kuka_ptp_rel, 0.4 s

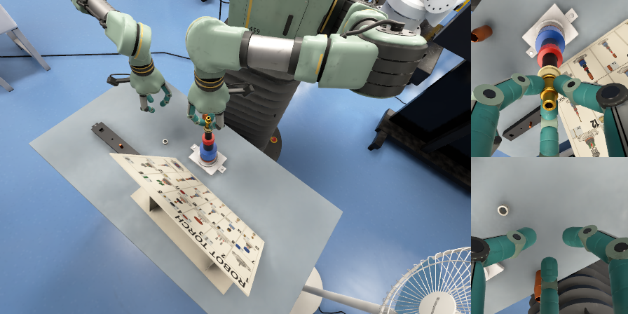R joints 90 57 -94 127 -126 105 29, 393 -258 129, 0 0 -100, -99 -13 0, 30, tips 0 -23 146, 20 12 147, -19 11 147. L joints 113 7 -102 95 -97 95 117, 443 -38 243, 0 0 -100, 46 89 0, 11, tips 0 13 146, 11 -8 146, -12 -7 146. Torso joints 320. Base. Camera 746 103 744, -43 -6 -90, -39 91 12

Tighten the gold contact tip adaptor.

R: GRIP(29.4)
L: PTP_REL {A1 1.03, A2 -0.51, A3 -1.25, A4 -0.27, A5 1.43, A6 -0.97, A7 -48.80}
L: GRIP(0.3)
L: SET_thumb({thumb_x 0.0, thumb_y -1.1, thumb_z -1.0})
L: SET_index({index_x -1.0, index_y 1.0, index_z -2.0})
L: SET_middle({middle_x 2.3, middle_y 0.7, middle_z -2.0})
